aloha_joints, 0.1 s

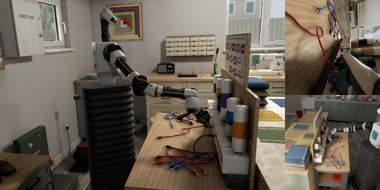R joints 16 54 54 97 -59 -121, 455 -602 75, 53 -27 -80, 44 90 0, 0, tips 19 43 104, 19 57 105, 6 45 63, -10 44 55, -22 42 50. Torso joints 425. Base. Camera -334 -1757 593, 31 93 -22, 95 -32 -4
[0.288, 0.937, 0.935, 1.698, -1.028, -2.113, 0.00, 0.019, 0.043, 0.104, 0.019, 0.057, 0.105, 0.006, 0.045, 0.063, -0.010, 0.044, 0.055, -0.022, 0.042, 0.050, 0.425, 0.000, 0.000, 0.000]

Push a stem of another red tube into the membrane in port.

[0.228, 0.962, 0.999, 1.733, -0.990, -2.088, 0.00, 0.022, 0.068, 0.086, 0.024, 0.033, 0.090, 0.006, 0.046, 0.062, -0.010, 0.044, 0.055, -0.021, 0.042, 0.050, 0.425, 0.001, 0.000, 0.002]
